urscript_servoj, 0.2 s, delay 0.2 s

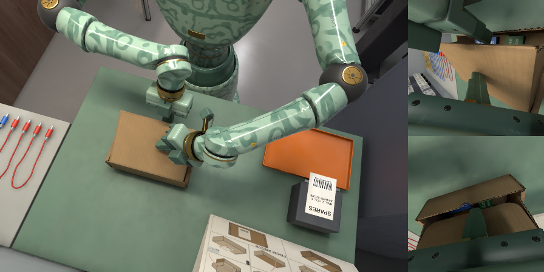R joints 86 8 -90 97 92 -109 125, 485 32 880, 33 0 -95, 1 100 0, 0. L joints 90 34 -93 83 136 -57 36, 557 45 911, 0 -71 -70, 20 69 -70, 0. Torso joints 281. Base. Camera 741 188 1591, -34 -6 -94, -33 94 6
servoj([1.5080, 0.1396, -1.5762, 1.7000, 1.6116, -1.8949, 2.1824]) # right
rq_move(255) # right
servoj([1.5680, 0.5898, -1.6298, 1.4453, 2.3681, -0.9973, 0.6357]) # left
rq_move(255) # left
set_torso([0.281])
set_base([0.000, 0.000, 0.0000])

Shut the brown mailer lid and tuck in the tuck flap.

servoj([1.5085, 0.1452, -1.5950, 1.7431, 1.5771, -1.9020, 2.2280]) # right
servoj([1.5510, 0.5918, -1.6325, 1.4490, 2.3567, -0.9884, 0.6258]) # left
rq_move(254) # left
set_base([0.000, 0.000, -0.0001])
